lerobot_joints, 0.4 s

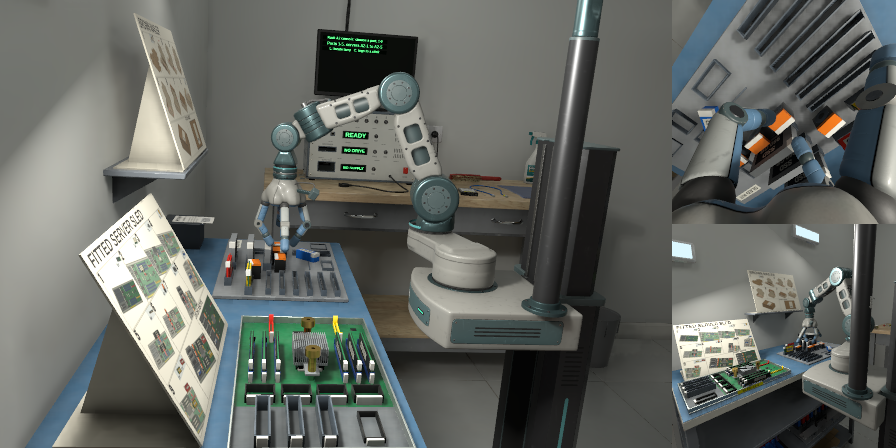R joints 76 -67 16 106 0 58 -11, 465 -223 95, 0 0 -100, 100 3 0, 37, tips 0 -28 157, 124 0 138, 0 28 158, -124 0 138. Torso joints 575. Base. Camera 513 1277 486, -12 -97 -22, -99 11 7
{"j1.pos": 76.2, "j2.pos": -66.8, "j3.pos": 16.4, "j4.pos": 105.7, "j5.pos": 0.3, "j6.pos": 57.9, "j7.pos": -11.4, "grip.pos": 23, "thumb_x.pos": 0.0, "thumb_y.pos": -27.9, "thumb_z.pos": 157.5, "index_x.pos": 123.7, "index_y.pos": 0.0, "index_z.pos": 138.2, "middle_x.pos": 0.0, "middle_y.pos": 28.1, "middle_z.pos": 157.5, "ring_x.pos": -123.9, "ring_y.pos": 0.0, "ring_z.pos": 137.9, "t1.pos": 574.9, "forward.pos": 0.0, "left.pos": 0.0, "turn_left.pos": 0.0}

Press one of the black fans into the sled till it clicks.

{"j1.pos": 76.0, "j2.pos": -66.7, "j3.pos": 20.3, "j4.pos": 108.0, "j5.pos": 0.3, "j6.pos": 51.7, "j7.pos": -11.7, "grip.pos": 24, "thumb_x.pos": 0.0, "thumb_y.pos": -28.1, "thumb_z.pos": 157.6, "index_x.pos": 124.1, "index_y.pos": 0.0, "index_z.pos": 138.0, "middle_x.pos": 0.0, "middle_y.pos": 28.8, "middle_z.pos": 157.5, "ring_x.pos": -124.0, "ring_y.pos": 0.0, "ring_z.pos": 137.9, "t1.pos": 574.9, "forward.pos": 0.0, "left.pos": 0.0, "turn_left.pos": 0.0}
